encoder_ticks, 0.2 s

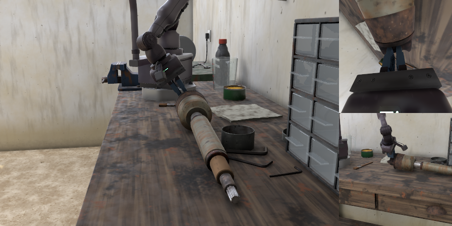R joints 40 62 -44 96 75 77 -58, 217 -357 978, 45 33 -83, -75 -37 -55, 8. Camera 626 -1290 1169, -42 87 -25, 90 43 -2
2506,2748,1542,3140,2896,2928,1393,8

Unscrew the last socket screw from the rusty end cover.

2328,2763,1430,3164,2808,2796,1523,0
